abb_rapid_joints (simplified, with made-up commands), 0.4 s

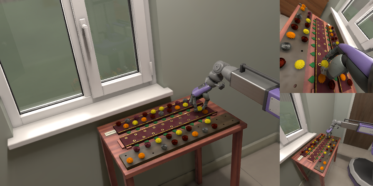R joints -14 94 179 33 -76 -63, 705 267 70, -1 0 -100, 28 96 0, 21, tips 15 29 122, 24 64 123, 6 65 122, -8 28 65, -17 31 57. Torso joints 468. Camera -427 711 804, 88 -11 -46, -19 -98 -12
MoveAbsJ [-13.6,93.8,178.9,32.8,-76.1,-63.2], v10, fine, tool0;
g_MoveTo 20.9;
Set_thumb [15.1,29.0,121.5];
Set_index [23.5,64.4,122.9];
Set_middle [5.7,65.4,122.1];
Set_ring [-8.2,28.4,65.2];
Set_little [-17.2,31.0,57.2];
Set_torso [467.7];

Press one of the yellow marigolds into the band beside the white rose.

MoveAbsJ [-14.6,91.9,185.4,33.0,-73.7,-63.5], v80, fine, tool0;
g_MoveTo 5.9;
Set_thumb [16.1,40.0,118.5];
Set_index [22.5,58.4,121.9];
Set_middle [5.7,60.4,121.1];
Set_ring [-8.1,28.3,62.6];
Set_little [-16.7,31.2,57.6];
